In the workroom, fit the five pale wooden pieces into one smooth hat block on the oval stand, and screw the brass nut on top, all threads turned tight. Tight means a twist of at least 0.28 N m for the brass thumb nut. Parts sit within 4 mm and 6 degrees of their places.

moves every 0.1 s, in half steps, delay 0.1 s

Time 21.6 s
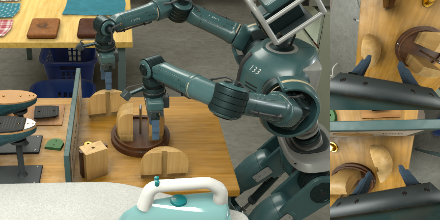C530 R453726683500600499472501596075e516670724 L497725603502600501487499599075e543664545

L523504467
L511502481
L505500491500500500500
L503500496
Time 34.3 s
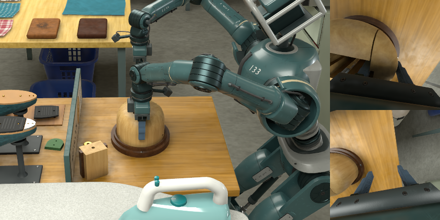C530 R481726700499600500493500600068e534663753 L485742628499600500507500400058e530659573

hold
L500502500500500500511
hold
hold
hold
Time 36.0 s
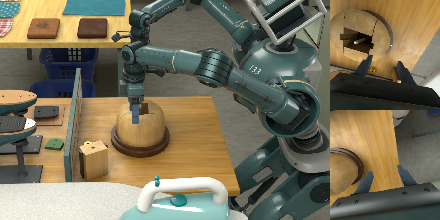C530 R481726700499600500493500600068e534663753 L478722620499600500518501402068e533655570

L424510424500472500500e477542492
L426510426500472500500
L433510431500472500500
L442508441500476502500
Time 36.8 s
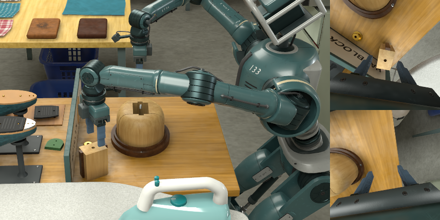C530 R481726700499600500493500600068e534663753 L452725594499600501550501413068e524670572

L495498495
hold
hold
hold
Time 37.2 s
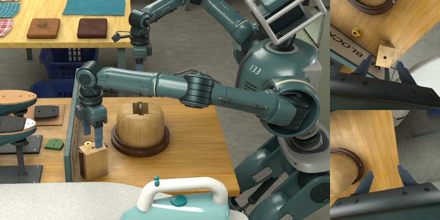C530 R481726700499600500493500600068e534663753 L450725592499600500552501415068e523672573

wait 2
L500508500
L500516500
L500526500
L500530500
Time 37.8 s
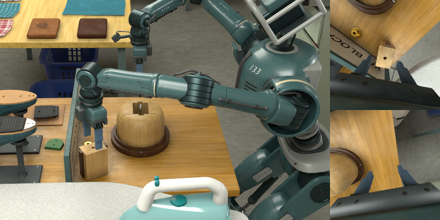C530 R481726700499600500493500600068e534663753 L450727592499600500552501414068e523672572

L500530500
L500524500500498500460
L500514502500500500460
L500508500500500500460
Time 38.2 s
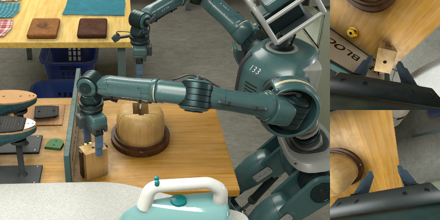C530 R481726700499600500493500600068e534663753 L450732592499600500552500415068e523675571

L500502500500500500460
L500502500500500500460
L500502500500500500490
L500502500500500500490
L500500500500500500490
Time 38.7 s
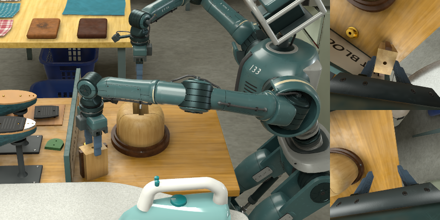C530 R481726700499600500493500600068e534663753 L450734592499600500552501415049e523675571

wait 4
L500494502500502500500
L501482504500504500500
L506462513500514500500
L513446522500528500500
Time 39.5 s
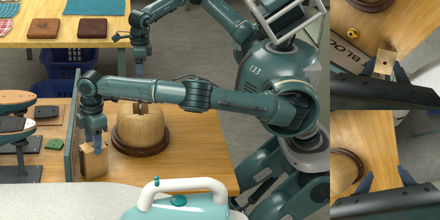C530 R481726700499600500493500600068e534663753 L451732593499600500550501413048e523675571

L524440542500552500500
L534440558500570502500
L539444566500582502500
L541448567500586500500
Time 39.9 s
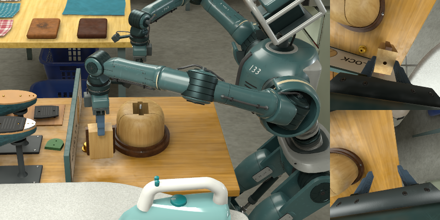C530 R481726700499600500493500600068e534663753 L455721601499600500518500402048e525668572

L541448567500586498500
L542444569500586500500e509470520
L544440569500588500500e511468522
L546440572500588500500e508472526
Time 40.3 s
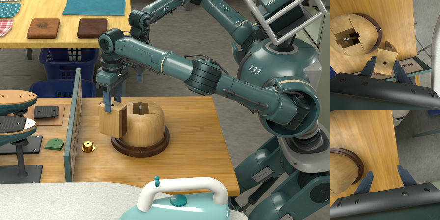C530 R481726700499600500493500600068e534663753 L465708617499600500449499414048e527662574

L553448577500588500500e506478527
L557462581500584500500e506482527
L557476579500576500500
L552490571500564498500
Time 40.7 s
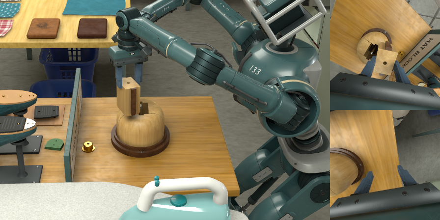C530 R481726700499600500493500600068e534663753 L477699634499600500408499461048e529657580

L539502550500546498500
L526506532500528500500
L514504516500514500500
L507500509500506500500
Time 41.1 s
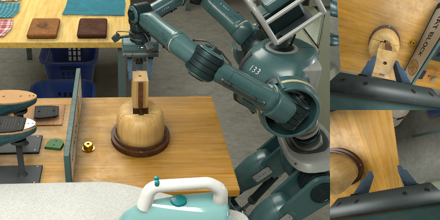C530 R481726700499600500493500600068e534663753 L484699643499600500400499491048e529656583

hold
hold
L500498500502500500500
hold
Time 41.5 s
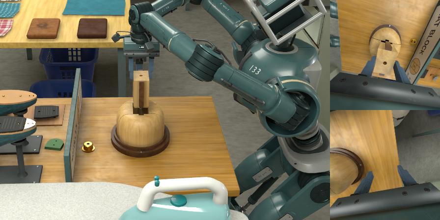C530 R481726700499600500493500600068e534663753 L485699644499600500400499492048e529656584

hold
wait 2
L500500500
L500502500
L500504498
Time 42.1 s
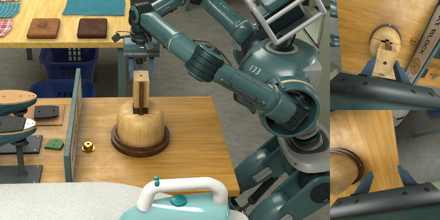C530 R481726700499600500493500600068e534663753 L485699644499600501400499492048e529657583

L500506498
L500508500
L500508500
L500508500
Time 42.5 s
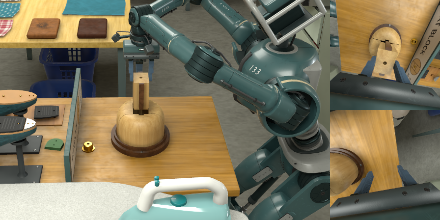C530 R481726700499600500493500600068e534663753 L485701644499600501400499492048e528657583

L500508500
L500510500
L500508500
L500508500
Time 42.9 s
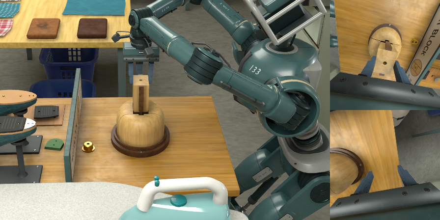C530 R481726700499600500493500600068e534663753 L484704644499600501400499492048e528658582

L502508500
L502510500
L500510500
L500508500
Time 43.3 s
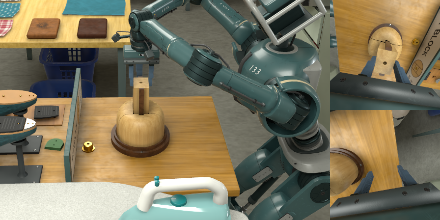C530 R481726700499600500493500600068e534663753 L485706644499600501400499492048e527659582

L500508500
L500510500
L500508500
L500504500
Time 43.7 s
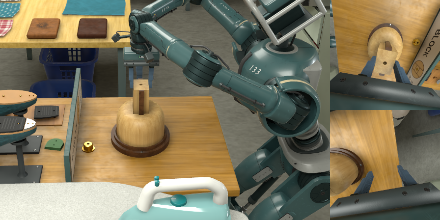C530 R481726700499600500493500600068e534663753 L485708644499600501400499492048e527660582

L500504500
hold
hold
hold
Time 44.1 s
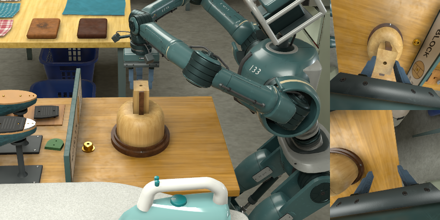C530 R481726700499600500493500600068e534663753 L485708644499600501400499492048e527660581

L500504500
L500510500
L500522500
L500532500
L500542500
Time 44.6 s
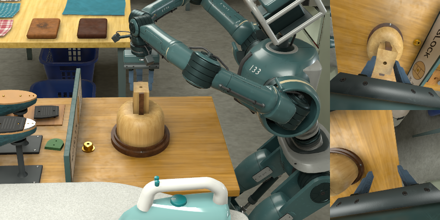C530 R481726700499600500493500600068e534663753 L485710644499600501400499492048e527661581

L500548500
L500552500e494512497
L500552500e494512499
L500540500e494512499
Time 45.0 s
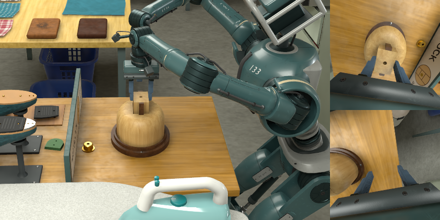C530 R481726700499600500493500600068e534663753 L484720644499600501400499492048e525664580

L500530500e494512499
L500518500e496508499
L498508500500500500500e498506500
hold
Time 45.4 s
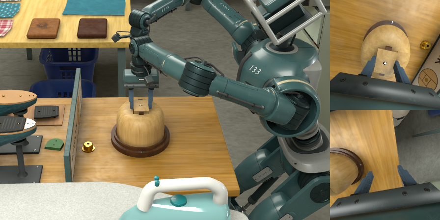C530 R481726700499600500493500600068e534663753 L484727644499600501400499492048e524666580

hold
L500500500
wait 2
L500500500500500500510
hold
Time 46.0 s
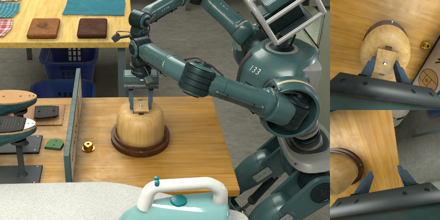C530 R481726700499600500493500600068e534663753 L484727644499600501400499492048e524667580

hold
hold
hold
L500494500
L500488500
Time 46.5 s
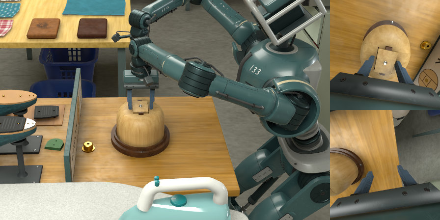C530 R481726700499600500493500600068e534663753 L484727644499600501400499492058e524667580

L500484500
L500486500
L500492500
hold
